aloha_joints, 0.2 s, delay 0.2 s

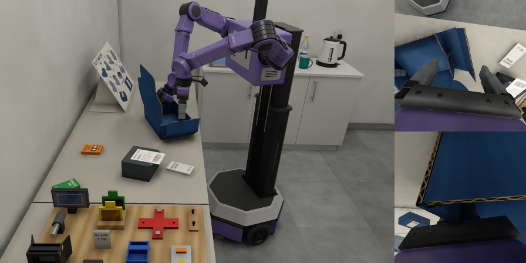R joints 119 -9 22 101 -110 -34 131, 545 -79 26, 54 -5 -84, -7 99 -10, 20. L joints 129 37 37 105 -44 -70 43, 497 213 157, 0 0 -100, 38 93 0, 94. Torso joints 749. Base. Camera 956 1497 793, -34 -81 -47, -93 36 6
[2.259, 0.646, 0.648, 1.827, -0.761, -1.226, 0.747, 1.00, 2.069, -0.155, 0.392, 1.762, -1.913, -0.600, 2.294, 0.22, 0.749, 0.000, 0.000, 0.000]

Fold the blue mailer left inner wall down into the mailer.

[2.342, 0.687, 0.511, 1.820, -0.725, -1.195, 0.982, 1.00, 2.041, -0.160, 0.394, 1.752, -1.955, -0.639, 2.356, 0.22, 0.749, 0.000, 0.000, 0.000]
